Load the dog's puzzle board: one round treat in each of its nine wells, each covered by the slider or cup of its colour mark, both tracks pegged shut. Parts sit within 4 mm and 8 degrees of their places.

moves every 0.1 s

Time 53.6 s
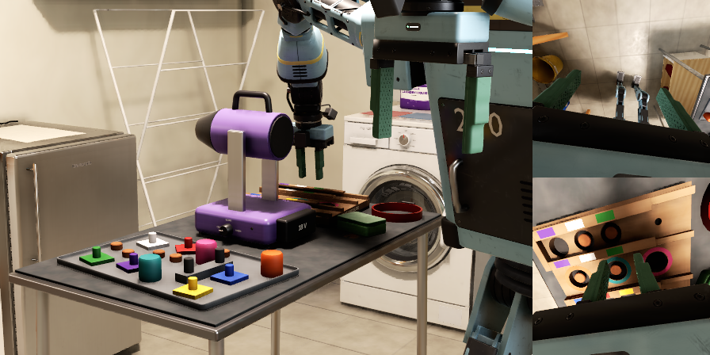C511 R527602749506599509585499448036e517492692 L541536462500600500438500578110e611511455

R525503453497503497500
R525503451497503496500
R523503450497503495500
R522504449497503494500
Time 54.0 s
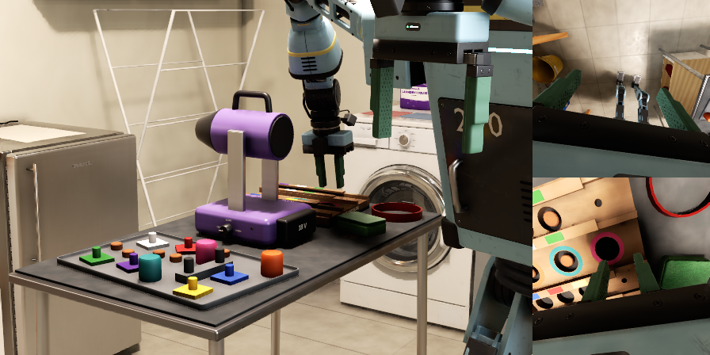C511 R538603729512599505583493444036e519483689 L541535462500600500438500578110e611511455

R520503449496503494500
R518502449496503494500
R514503448497503495500
R511503447497503495500
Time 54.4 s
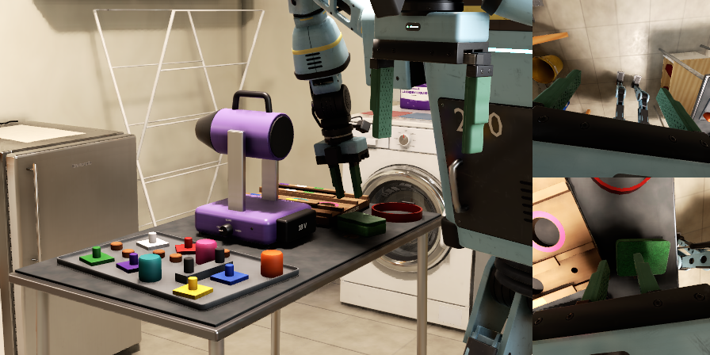C511 R547605707520598500579484441036e519479686 L541536462500600500438500578110e611511455

R507504445496504494500
R502504446496504494500
R496504446496504495500
R491503446496505496500
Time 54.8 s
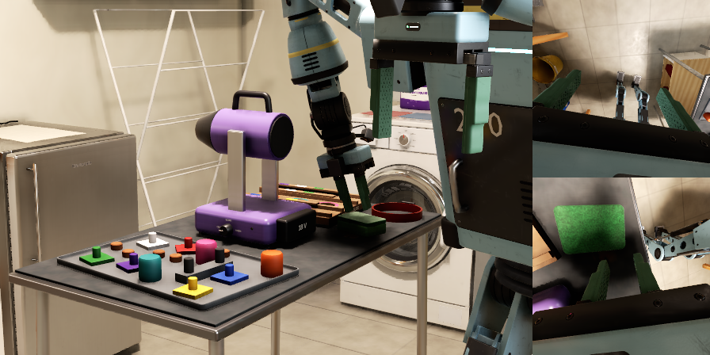C511 R548606683528596494574474438036e515479682 L541536462500600500438500578110e611511455

R485502448496505498500
R479501451496504499500
R473499453496504500500
R468498455496504500500
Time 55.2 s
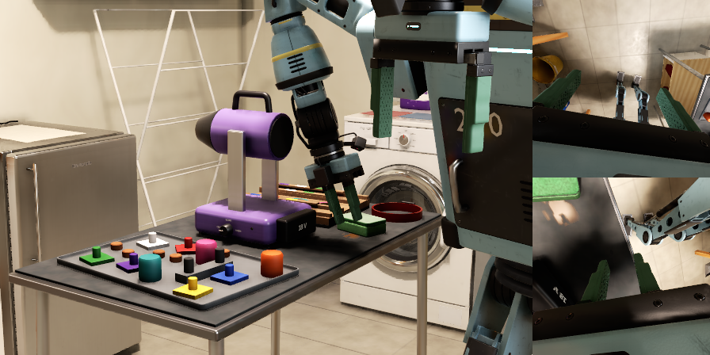C511 R540607661530595487569469435036e506480672 L541535462500600500438500578110e611511455

R463496459497503501500
R460496462498502502500
R457496466498502504500
R454496470498502504500e494491458
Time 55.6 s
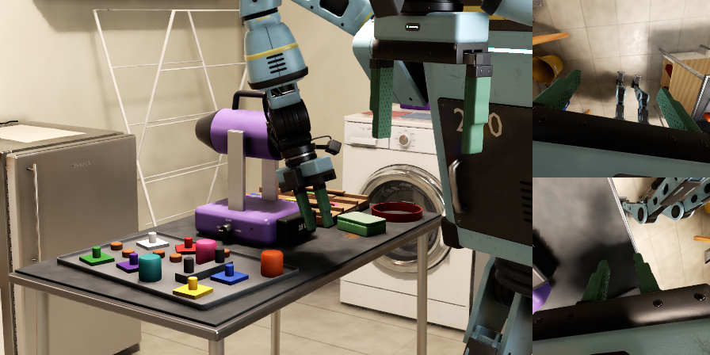C511 R524605644527595483568469433036e497477648 L541536462500600500438500578110e611511455

R452496476498501504500e499491470
R449497482500500505500e502493484
R446498488501499506500e502496495
R445499493502498506500e500500499
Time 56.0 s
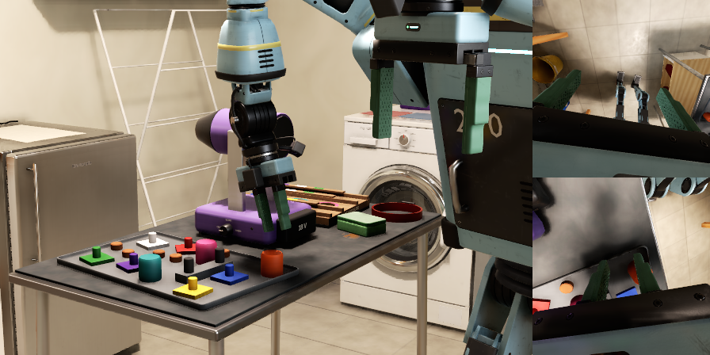C511 R502604635520596483570473434036e497475639 L541535462500600500438500578110e611511455

R445501499503497506500e498503501
R445502505504496506500e495509499
R447502509504495505500e494509496
R447501512504495505500e493511496
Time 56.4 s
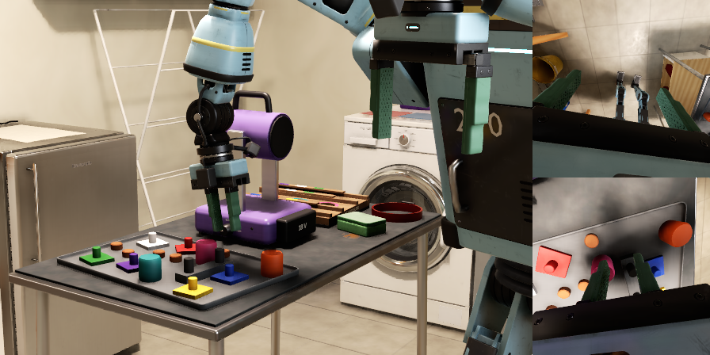C511 R478604636514598488576482437036e495477637 L541535462500600500438500578110e611511455

R448502515504495505500e492515503
R448503517504495505500e492518512
R450503520504495504500e492521517
R449503521504494504500e492523520
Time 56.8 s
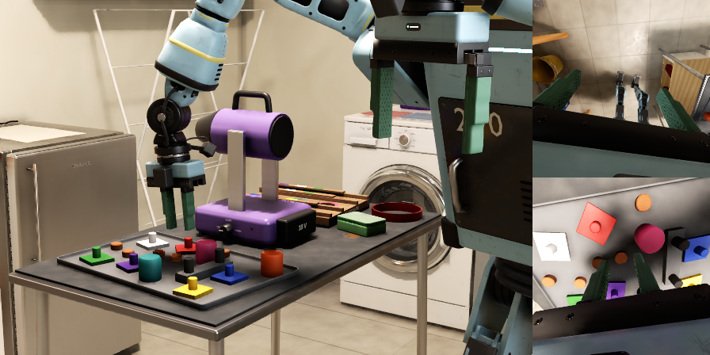C511 R456605642508600495581491443036e492485641 L541536462500600500438500578110e611511455

R450503522503494505500e493525518
R451502524503495505500e493527513 Le499502500
R454504525502496504500e492532509
R456501522501497504500
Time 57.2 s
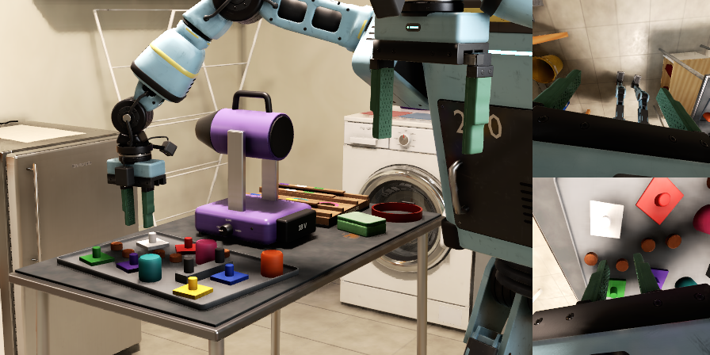C511 R434606651502600499586498449036e488497647 L541535462500600500438500578110e611512455

R469505519
R480503512500499502500
R490501505
hold
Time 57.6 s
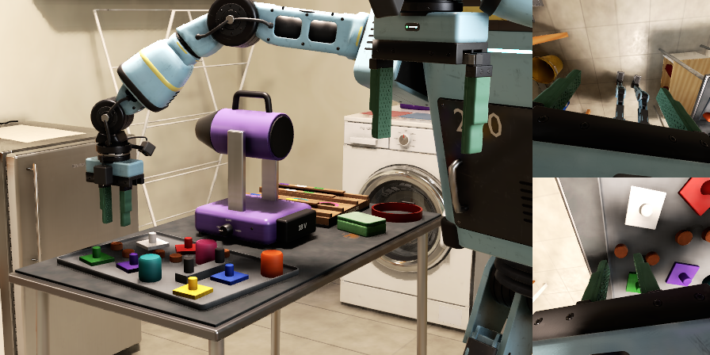C511 R424607657500600500587500451036e486507649 L541536462500600500438500578110e611512455

R500500500
hold
R500502500
R499511500
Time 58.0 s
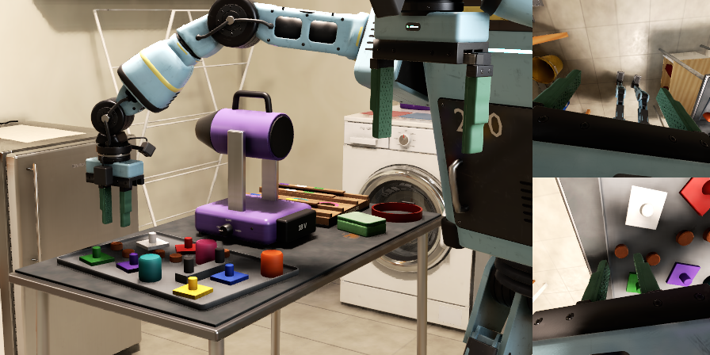C511 R424608657499600499587500451036e486507649 L541535462500600500438500578110e611512455

R499519500
R499522500
R499519499
R500513499
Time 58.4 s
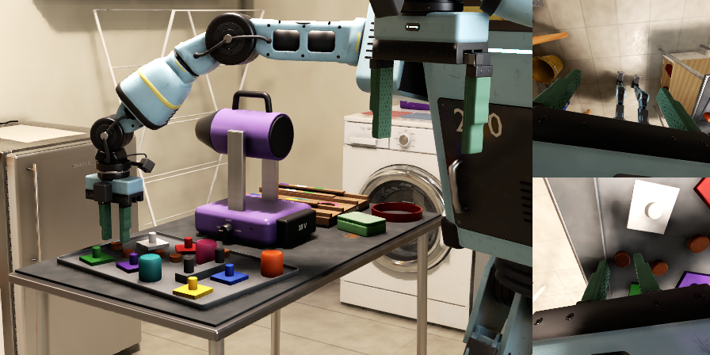C511 R424617657500600500587500450036e485515648 L541536462500600500438500578110e611512455

R500508500
R500504500
R500502500
hold
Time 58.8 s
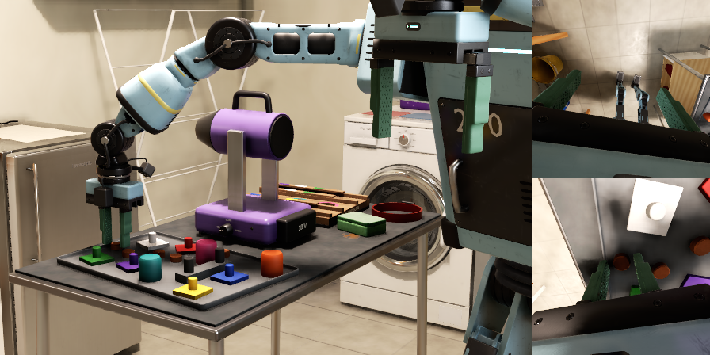C511 R424618657500600499587500450036e485517648 L541535462500600500438500578110e611512455

R500500500500500500481
hold
hold
hold
R500499500
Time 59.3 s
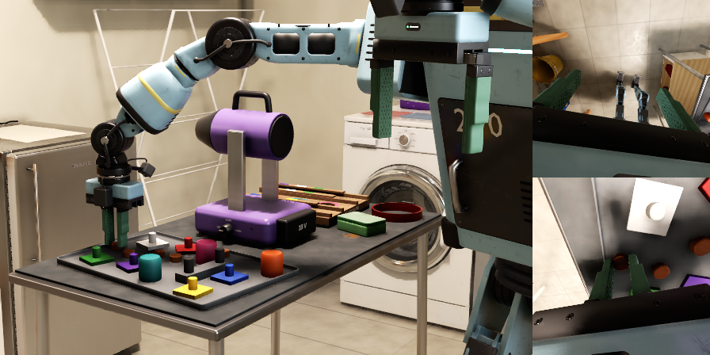C511 R424618657500600499587500450022e485517648 L541536462500600500438500578110e611512455

R500492500500500500492
R502483499
R510472494500501500500
R520466489500501499504
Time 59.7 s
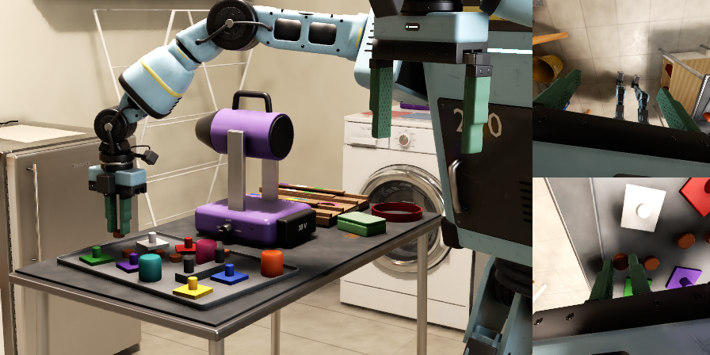C511 R427609655499600499586501450022e486509648 L541535462500600500438500578110e611512455

R532471482500501499500
R541483478499501498500
R546492476499502498500
R548498476499503497500e511471495
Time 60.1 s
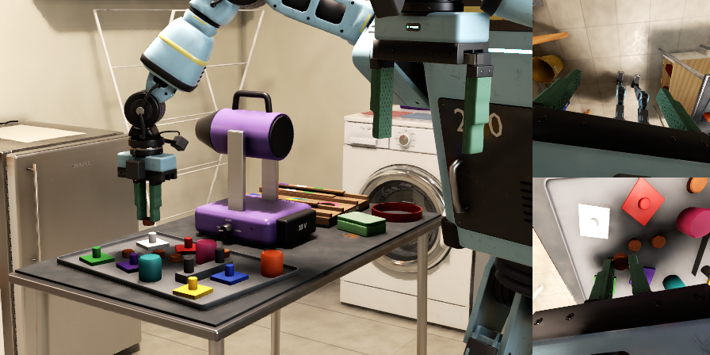C511 R445602647501600499585499448022e491489646 L541536462500600500438500578110e611512455

R549500477499503496500e510477498
R550500478498503496500e510480501
R549499480497504496500e510481500
R550501482498504496500e508485498
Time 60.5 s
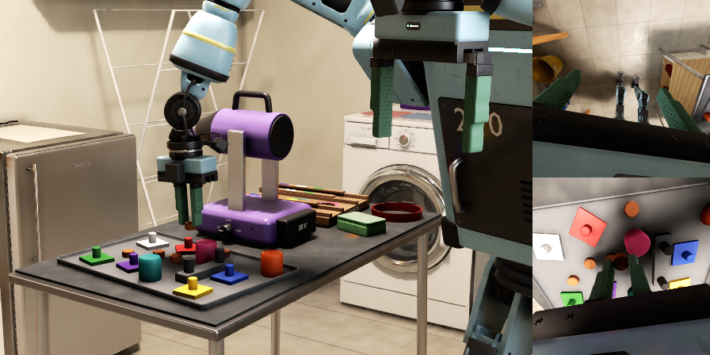C511 R467602638506600496582493443022e495479646 L541536462500600500438500578110e611512455

R552502486498503496500e507488498
R552502490498503496500
R553503495498504496500
R553505500497503496500
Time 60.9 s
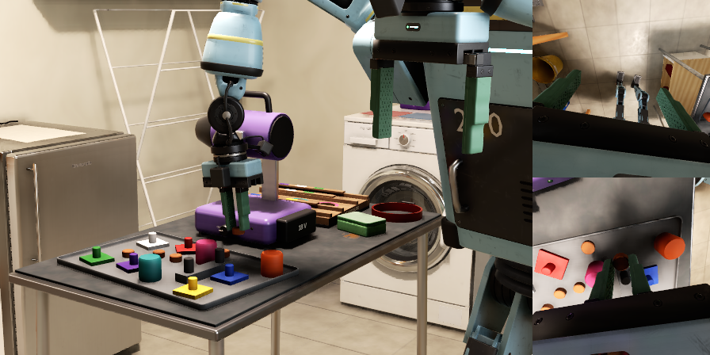C511 R490604635511599493578487439022e498474645 L541536462500600500438500578110e611512455

R552505506497503496500
R550506512498503496500
R549506518499502496500
R548505523499501497500
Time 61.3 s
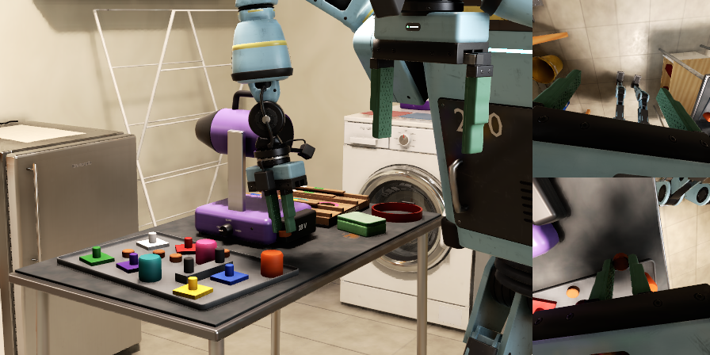C511 R511606642516598489575481437022e499476653 L541536462500600500438500578110e611512455

R545504528499500498500
R542503532500500498500
R539502536500499498500
R536501538
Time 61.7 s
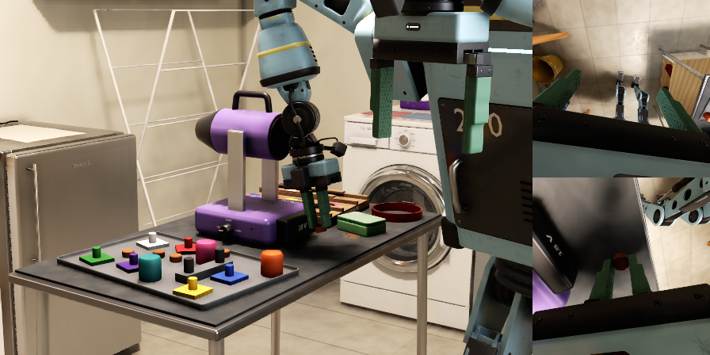C511 R529608657518598488575479438022e504478667 L541536462500600500438500578110e611512455

R534500541501498499500
R530498544502498500500
R525496547502498501500
R520495549502497501500
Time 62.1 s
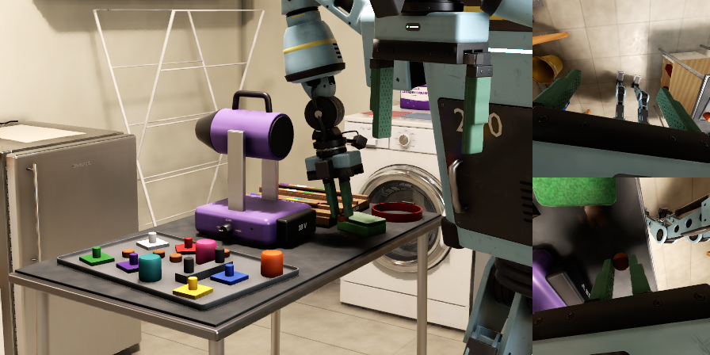C511 R540607676517598490577480440022e517477683 L541536462500600500438500578110e611512455

R512493551502496502500
R504491553503496503500
R494492552503497504500e545490518
R484493550503497505500e540496516
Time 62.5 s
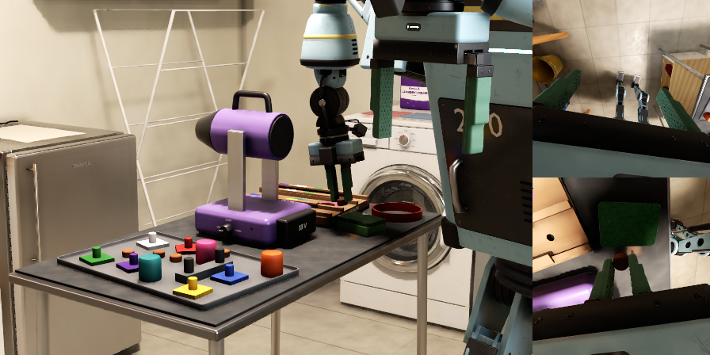C511 R540603698512599494581487443022e536473693 L541536462500600500438500578110e611512455

R475495547504497505500e530502514
R469497544503497505500e520507513
R464500541503497506500e512513512
R462503539503497506500
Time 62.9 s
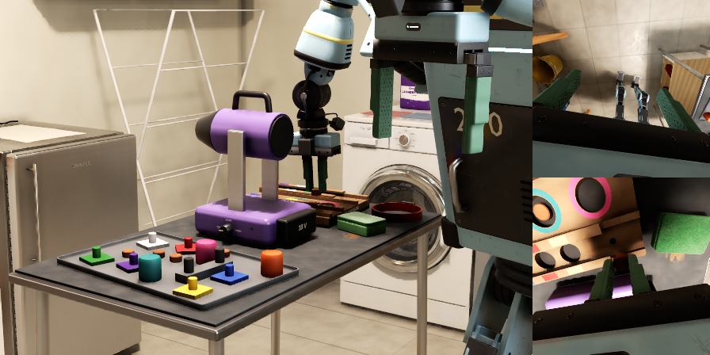C511 R526602717504600499585496447022e547476699 L541536462500600500438500578110e611512455

R462505536502497505500
R463505532501498504500
R471505524501499503500
R482504515
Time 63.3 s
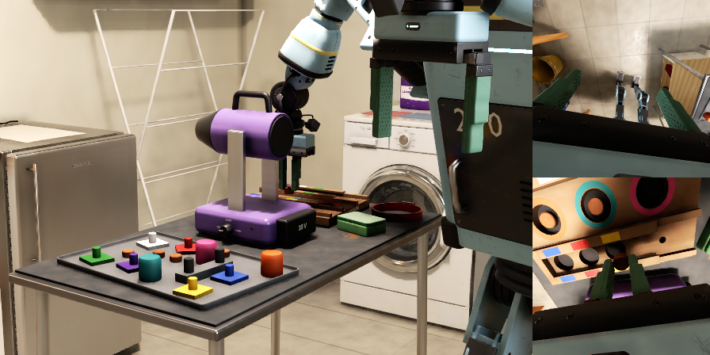C511 R512605729499600500586501449022e546484704 L541535462500600500438500578110e611512455

R492502507
hold
hold
hold
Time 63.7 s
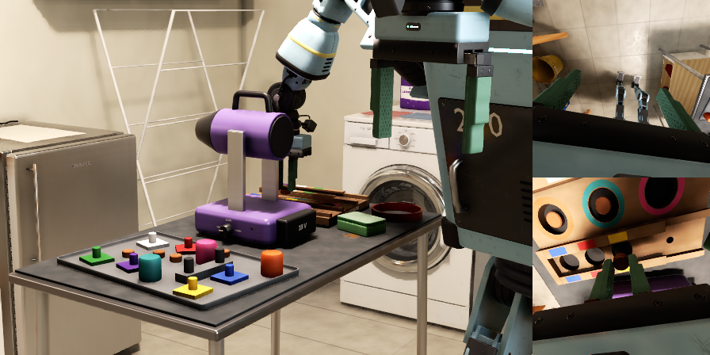C511 R510605730499600500586501449022e545486704 L541535462500600500438500578110e611512455

R500510500
R500519499
R500521499e496516506
R500517500e498514505
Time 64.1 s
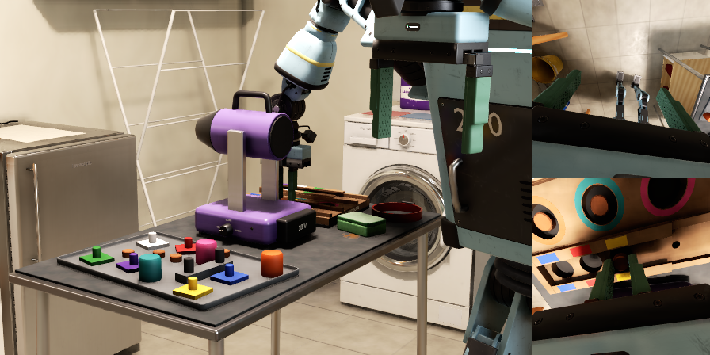C511 R510612730499600500586501449022e543490706 L541535462500600500438500578110e611512455

R501512500e497510503
R501508500500499500500e496506501
Re498503500
R500502500500500500510
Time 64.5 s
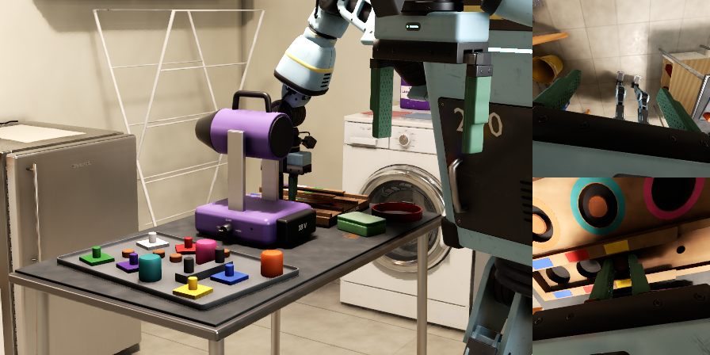C511 R511615730499600500586501450025e542493706 L541536462500600500438500578110e611512455

R500501500500500500506
R500499500
R500492500
R501483499
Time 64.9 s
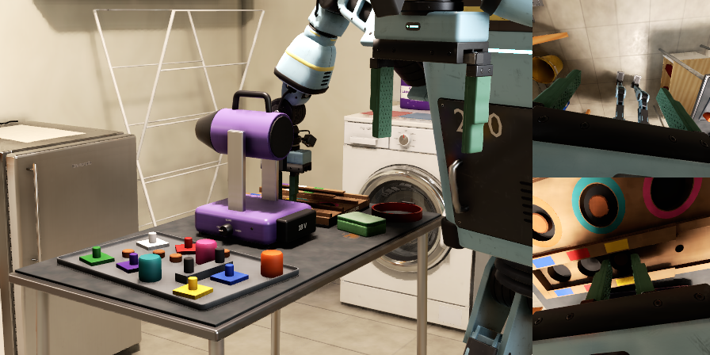C511 R511613730499600500586501450028e542493706 L541535462500600500438500578110e611512455

R508474493
R516471487500501501500
R527480477500501502500
R536494469499501503508
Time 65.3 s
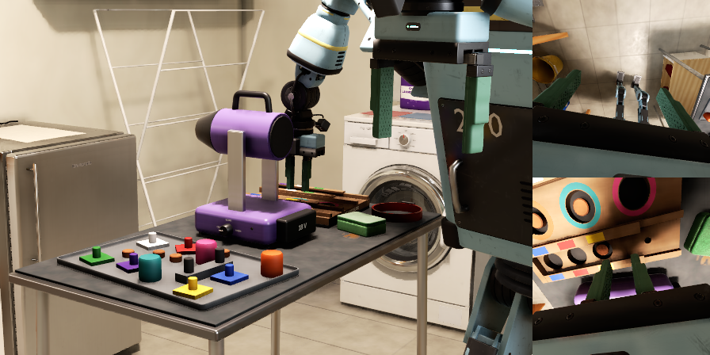C511 R520603722497600500586503449028e548481702 L541536462500600500438500578110e611512455

R539502464
R537504463498501500500
R536505460497501498500
R533506458496501496500
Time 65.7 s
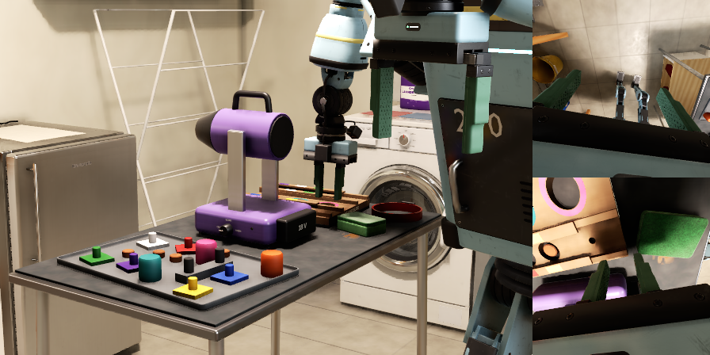C511 R536605706497600497585501448036e549475699 L541536462500600500438500578110e611512455

R527506453496502494500
R519506450495502493500
R508506448495502493500
R496506448496503494500
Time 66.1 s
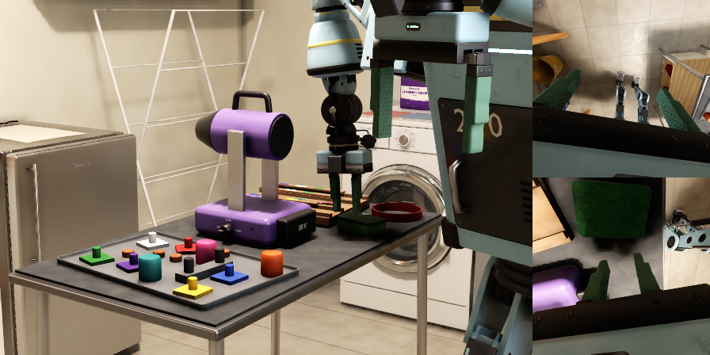C511 R542608685507599491583489445036e534476694 L541535462500600500438500578110e611512455

R486506449496503495500e449512476
R479505450496503496500e454510474
R474503453497502498500
R469501456498502499500
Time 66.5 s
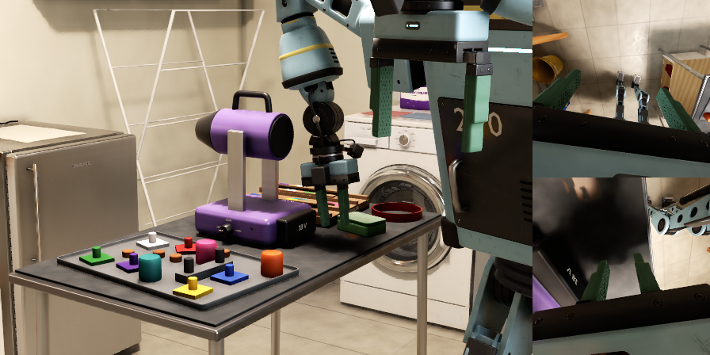C511 R533609663512598487580483443036e514480682 L541535462500600500438500578110e611512455

R465500459
R462499460498501500500
R459497462499501501500
R458494466
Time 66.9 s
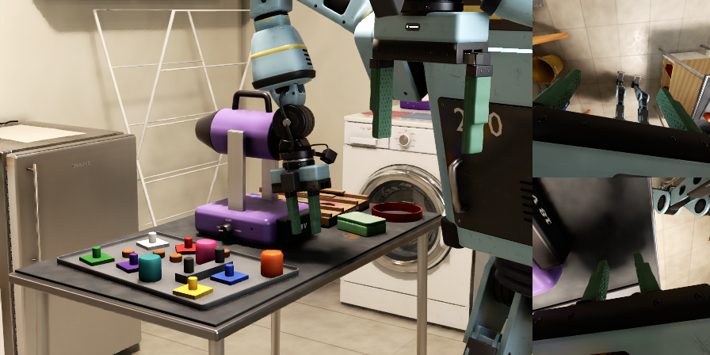C511 R517609646512598486579482441036e503479667 L541535462500600500438501578110e611512455

R455492469500500502500
R453491473500500503500
R451491478501499503500
R450491483502499503500
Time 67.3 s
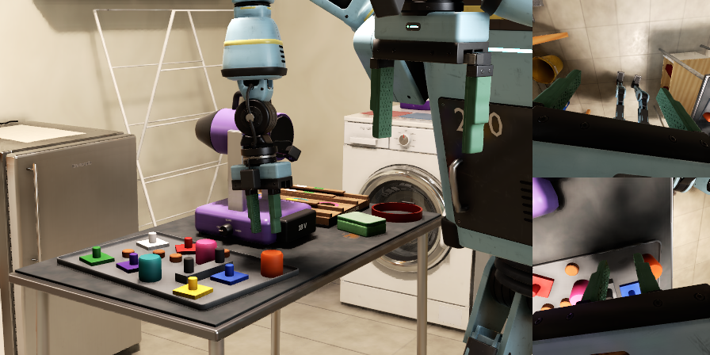C511 R497605635508599487580486442036e500475651 L541535462500600500438500578110e611512455

R448493489503498504500
R446495494503498504500e495502483
R446497500502498504500e494507491
R446500506502497504500
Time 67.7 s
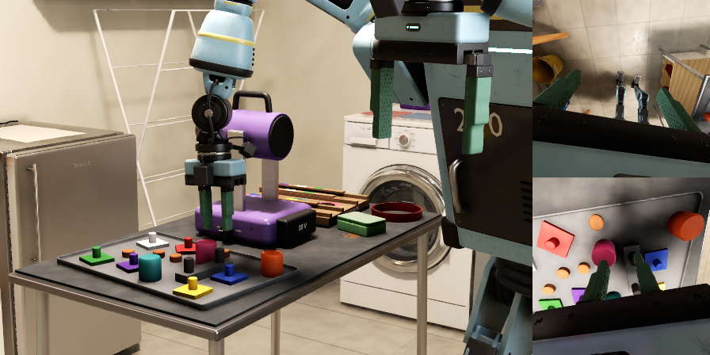C511 R474603633503600491582492444036e497475642 L541536462500600500438500578110e611512455

R446502511501497505500
R447504513501497505500
R449505516500497505500
R449506518499497504500
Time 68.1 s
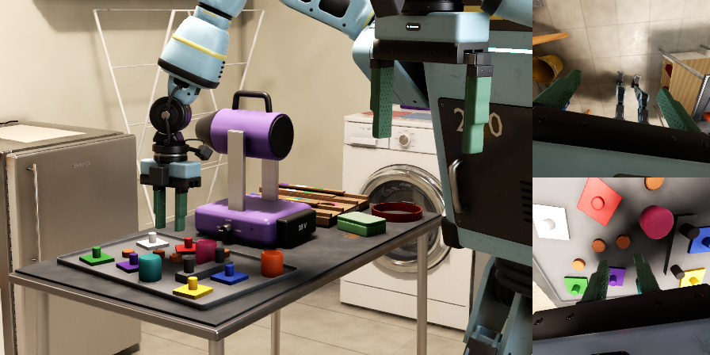C511 R451605638497600492585498448036e493483644 L541536462500600500438500578110e611512455

R451506518499498504500
R455506517499498504500
R466505514
R478503509499500501500
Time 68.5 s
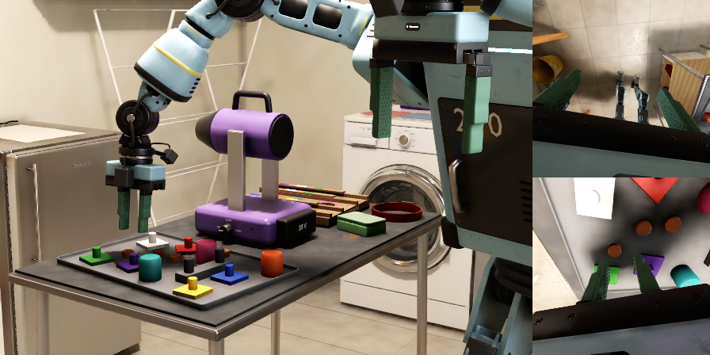C511 R434607644494599490587500450036e489495648 L541536462500600500438500578110e611512455

R489501504499500501500
hold
hold
hold
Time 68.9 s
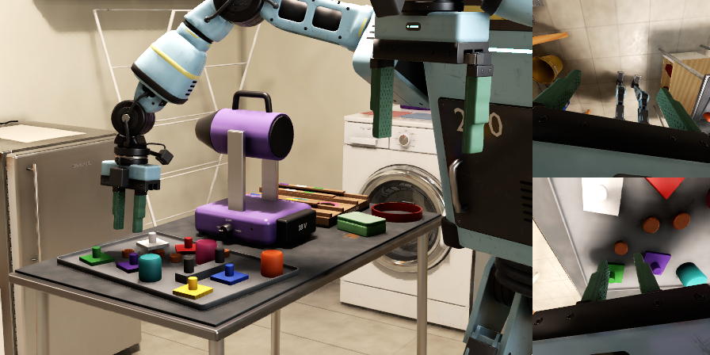C511 R432607645494599489587500450036e489497649 L541535462500600500438500578110e611512455

R500510500
R499520500
R499523500
R499519499
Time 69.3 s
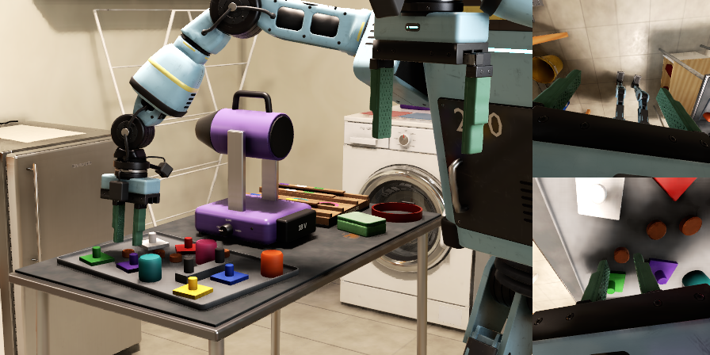C511 R432615645494599489587500450036e487502649 L541536462500600500438500578110e611512455

R500514500
R501508500
R500504500
hold
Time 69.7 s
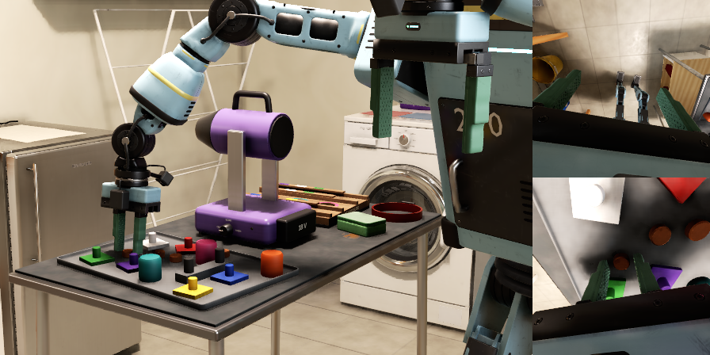C511 R432618644494599489587500450036e487506649 L541535462500600500438500578110e611512455

R500501500
R500500500500500500481
hold
hold
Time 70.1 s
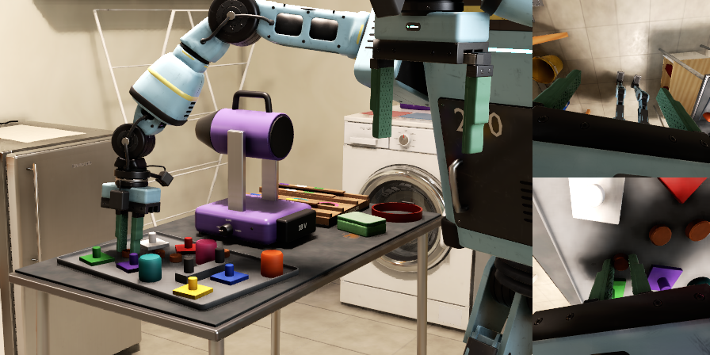C511 R432618644494599489587500450022e487506649 L541535462500600500438500578110e611512455

hold
R500499500
R500492500500500500493
R502482499
R512471495499499499500
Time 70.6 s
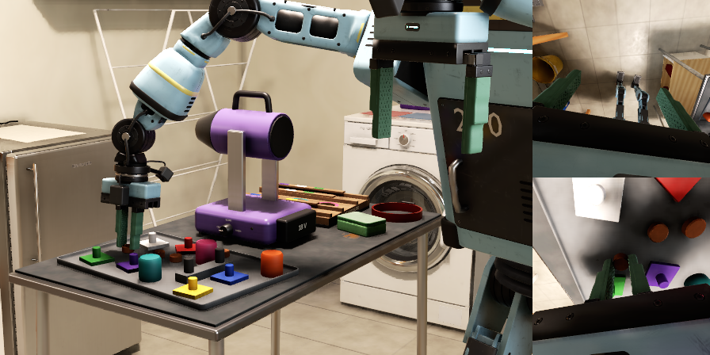C511 R432614644493599489587500450022e487502649 L541536462500600500438500578110e611512455

R523465491498499498500
R536471486497499497500
R547483483496498495500
R552493482494497493500
